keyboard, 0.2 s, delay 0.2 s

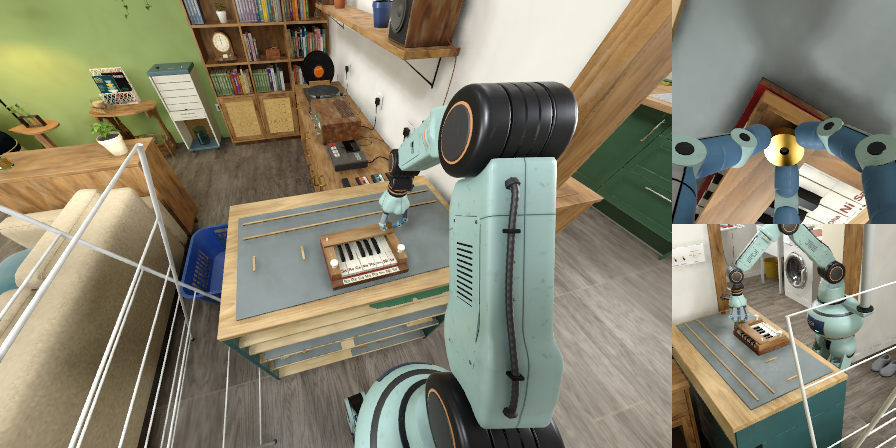R 187 597 525, 1 100 0, 28 0 -96, 22, tips 0 -19 145, 17 7 146, -15 11 145. Base. Head -14 49. Camera 687, 0 75 66, 100 0 0

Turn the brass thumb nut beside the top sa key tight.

> w1 e1 x15 middle 0 -2 -1
